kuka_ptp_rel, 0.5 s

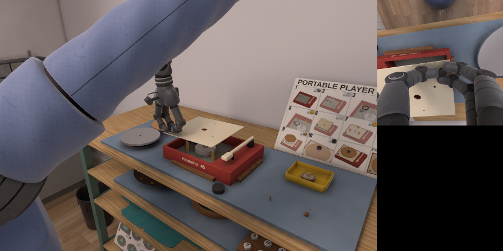R joints 127 21 -116 119 -68 20 105, 647 -38 122, 8 -6 -100, 20 98 -4, 0, tips 0 -13 158, 15 14 159, -15 3 159. Torso joints 568. Base. Camera 30 -657 506, 69 61 -39, 65 -76 -3

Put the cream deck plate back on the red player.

PTP_REL {A1 -0.65, A2 0.55, A3 -0.02, A4 0.70, A5 0.45, A6 -1.81, A7 1.71}
GRIP(0.1)
